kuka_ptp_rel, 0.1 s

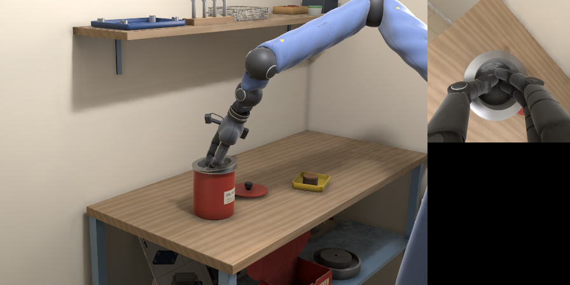R joints 124 19 -118 109 -64 -4 -132, 831 -10 165, 49 1 -87, 56 -77 30, 0, tips 0 -12 175, 15 1 174, -15 14 177. Torso joints 600. Base. Camera -293 1250 708, 64 -72 -27, -74 -67 1

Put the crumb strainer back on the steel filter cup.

PTP_REL {A1 -0.10, A2 -0.02, A3 -0.04, A4 -0.01, A5 0.03, A6 -0.11, A7 0.01}
